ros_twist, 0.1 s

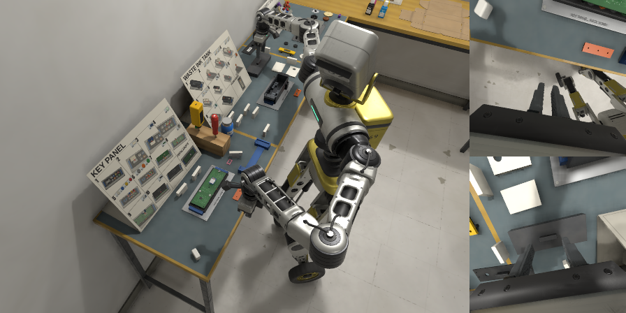R 112 -753 944, 0 1 -100, 58 82 0, 56. L 360 200 972, -1 0 -100, -59 -81 0, 15. Base. Camera 519 721 1960, -12 -61 -78, -99 16 2

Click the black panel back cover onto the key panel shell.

right_twist: {linear: {x: 0.006, y: -0.003, z: -0.132}, angular: {x: -0.04, y: -0.03, z: 0.04}}
right_gripper: {position: 0.056}
left_twist: {linear: {x: 0.000, y: 0.000, z: 0.000}, angular: {x: 0.00, y: 0.00, z: 0.00}}
left_gripper: {position: 0.015}
cmd_vel: {linear: {x: 0.000, y: 0.000}, angular: {z: 0.00}}
